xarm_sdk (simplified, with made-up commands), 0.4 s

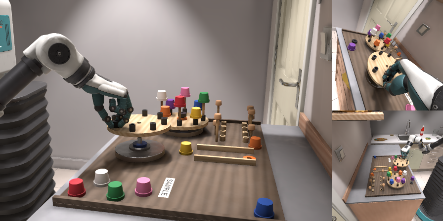R 457 -259 106, 9 10 -99, 87 47 13, 5, tips 14 38 124, 25 57 126, 6 59 125, -10 43 56, -22 42 51. Base. Camera 606 -1037 350, -3 96 -26, 100 3 0
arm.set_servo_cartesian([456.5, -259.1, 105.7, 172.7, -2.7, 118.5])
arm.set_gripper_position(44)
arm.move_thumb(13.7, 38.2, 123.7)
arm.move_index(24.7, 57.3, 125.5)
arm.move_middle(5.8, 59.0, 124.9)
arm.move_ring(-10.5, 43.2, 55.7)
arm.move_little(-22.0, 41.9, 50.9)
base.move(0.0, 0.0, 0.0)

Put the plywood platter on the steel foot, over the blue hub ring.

arm.set_servo_cartesian([457.9, -258.3, 95.0, 172.6, -2.8, 118.5])
arm.set_gripper_position(0)
arm.move_thumb(18.3, 59.4, 115.3)
arm.move_index(21.7, 45.8, 121.2)
arm.move_middle(5.5, 48.1, 119.3)
arm.move_ring(-10.2, 42.7, 55.9)
arm.move_little(-21.4, 41.2, 51.1)
base.move(0.0, -0.1, 0.0)
